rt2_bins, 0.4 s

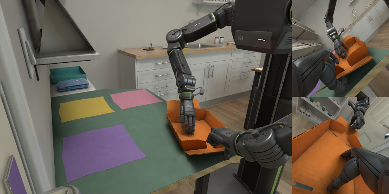R 404 39 14, 1 0 -100, 29 96 0, 81, tips 12 -11 103, 18 89 104, 3 89 105, -10 90 103, -23 86 87. L 417 247 54, 2 -42 -91, -5 91 -42, 27, tips 13 -12 91, 13 -66 91, 5 -36 62, -8 -34 55, -18 -33 50. Base. Camera 768 672 435, -24 -90 -37, -97 26 -1

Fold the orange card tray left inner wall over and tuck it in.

0 128 128 128 128 128 128 1 128 128 128 128 128 128 127 129 128 128 128 128 128 128 128 127 115 143 133 128 128 170 128 128 128 128 128 128 128 128 128 128 128 128 128 128 128 128 128 128
